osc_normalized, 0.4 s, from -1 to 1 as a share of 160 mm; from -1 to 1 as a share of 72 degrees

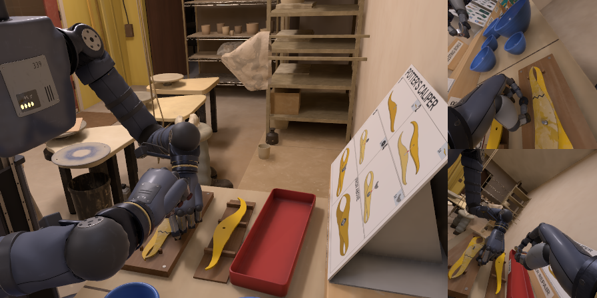R 515 -123 991, -2 69 -72, -2 72 69, 2, tips 16 34 124, 16 59 125, 7 45 62, -10 43 56, -22 42 50. L 455 2 824, 0 0 -100, -35 94 0, 9, tips 18 -30 107, 18 -62 108, 6 -45 63, -10 -42 56, -22 -42 51. Camera 811 -613 1340, -33 85 -40, 94 35 -4

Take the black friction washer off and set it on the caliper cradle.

[0.000, 0.000, 0.000, 0.000, 0.000, 0.000, 0.99, 0.000, 0.000, 0.000, 0.000, 0.000, 0.000, 0.000, 0.000, 0.000, 0.000, 0.000, 0.000, 0.000, 0.000, 0.000, 0.009, 0.008, -0.069, 0.000, 0.000, 0.000, 1.00, 0.001, 0.012, 0.007, -0.004, -0.023, 0.013, 0.000, 0.000, 0.000, 0.000, 0.000, 0.000, 0.000, 0.000, 0.000]
